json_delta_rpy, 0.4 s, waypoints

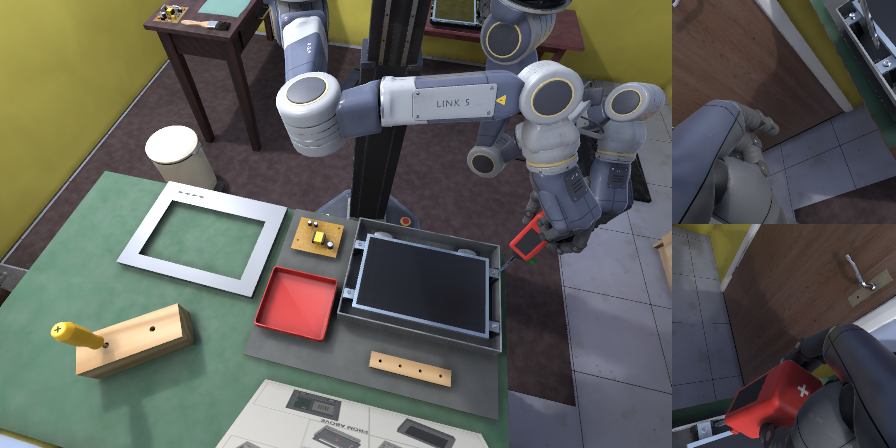R 457 239 1099, -1 2 -100, 76 65 1, 36, tips 14 20 124, 23 71 125, 6 71 125, -10 43 56, -22 42 51. L 342 392 975, 0 0 -100, -100 0 0, 72, tips 15 12 123, 15 -106 123, 6 -44 74, -10 -40 66, -21 -39 60. Base. Camera 760 -86 1576, -52 -3 -86, -8 100 1

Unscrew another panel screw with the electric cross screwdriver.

{"right": {"position": {"x": -7.8, "y": 1.0, "z": -8.3}, "rotation": {"roll": -0.1, "pitch": 0.2, "yaw": 0.1}, "grip": 0.22, "thumb": {"thumb_x": 3.9, "thumb_y": 39.7, "thumb_z": -14.9}, "index": {"index_x": -1.6, "index_y": -19.2, "index_z": -5.4}, "middle": {"middle_x": -0.4, "middle_y": -20.2, "middle_z": -8.1}, "ring": {"ring_x": -0.1, "ring_y": 0.2, "ring_z": -0.1}, "little": {"little_x": 0.7, "little_y": -0.9, "little_z": 0.7}}, "left": {"position": {"x": -0.2, "y": -0.5, "z": -0.3}, "rotation": {"roll": 0.1, "pitch": 0.0, "yaw": 0.0}, "thumb": {"thumb_x": 0.1, "thumb_y": 0.2, "thumb_z": -0.1}, "index": {"index_x": -0.1, "index_y": -0.3, "index_z": 0.6}, "middle": {"middle_x": 0.0, "middle_y": 0.0, "middle_z": -0.1}, "ring": {"ring_x": -0.1, "ring_y": -0.2, "ring_z": 0.2}, "little": {"little_x": 0.3, "little_y": 0.1, "little_z": 0.0}}, "base": {"forward": 0.1, "left": -0.2, "turn_left": 0.0}}
